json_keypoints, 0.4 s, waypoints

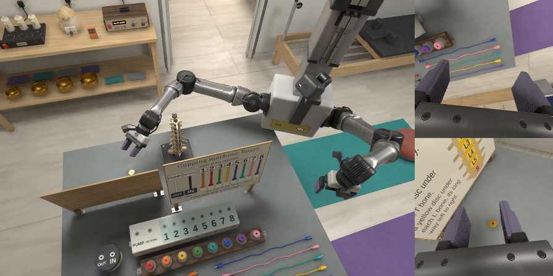R 479 -764 203, 76 -39 -52, -46 -89 0, 45. L 560 80 393, 0 0 -100, 0 100 0, 94. Base. Camera 1002 -340 1258, -54 -7 -84, -20 98 5
{"right": {"points": [388.0, -717.7, 265.4, 493.9, -735.2, 202.7, 464.1, -793.4, 202.5]}, "left": {"points": [560.1, 79.8, 513.1, 560.1, 136.7, 393.1, 560.3, 22.7, 393.2]}, "base": [0.0, 0.0, 0.000]}

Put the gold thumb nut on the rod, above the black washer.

{"right": {"points": [395.6, -724.1, 116.5, 501.8, -742.1, 54.3, 471.7, -800.1, 54.1]}, "left": {"points": [560.1, 79.8, 513.0, 560.1, 136.7, 393.0, 560.2, 22.7, 393.1]}, "base": [-0.1, 0.0, 0.000]}
